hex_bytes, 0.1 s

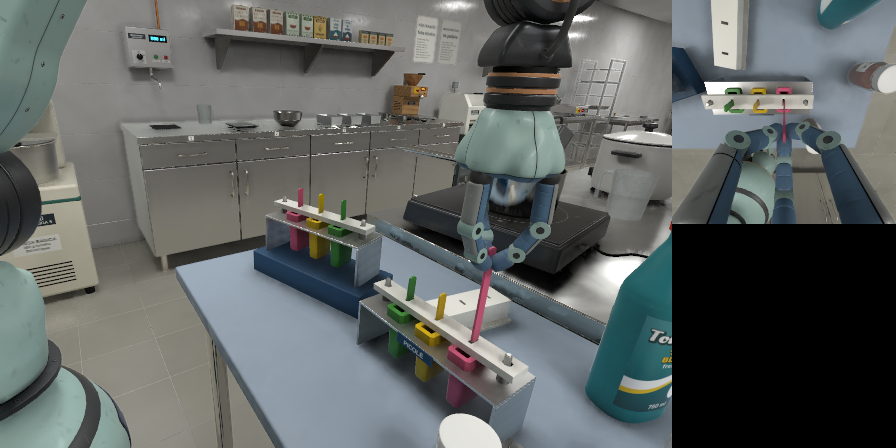R 167 169 361, 1 100 0, 8 0 -100, 1, tips 0 -8 147, 7 5 147, -7 4 147. Base. Camera 380, 1 36 93, 100 -4 0

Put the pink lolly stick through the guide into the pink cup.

80180881F800800800FFF800800800800800800800800800800800800
